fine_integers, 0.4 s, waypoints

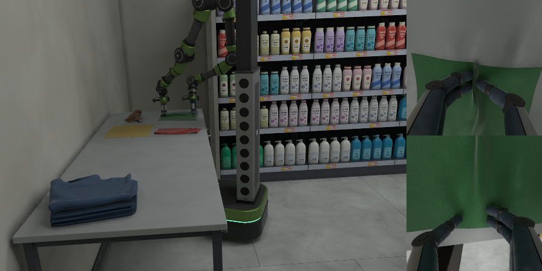R 316 -115 817, 0 -1 -100, 31 -95 1, 41, tips 0 -30 145, 12 29 147, -12 29 146. L 520 -49 815, 0 1 -100, 31 -95 -1, 5, tips 0 11 143, 12 -11 145, -12 -11 145. Base. Camera -608 2320 1452, 32 -90 -30, -95 -32 -4
31555,-11461,81724,30948,4925,-38,4142,0,-2977,14526,1151,2868,14676,-1151,2882,14635,51966,-4897,81523,-30887,-4905,42,531,0,1136,14312,1151,-1132,14469,-1152,-1077,14488,0,0,0

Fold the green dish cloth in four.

31529,-11470,81482,30991,4932,-75,4302,0,-2996,14564,1151,2962,14649,-1151,2915,14740,51943,-4827,81219,-31020,-4912,-43,637,0,1231,14383,1152,-1223,14546,-1151,-1171,14565,-22,24,0
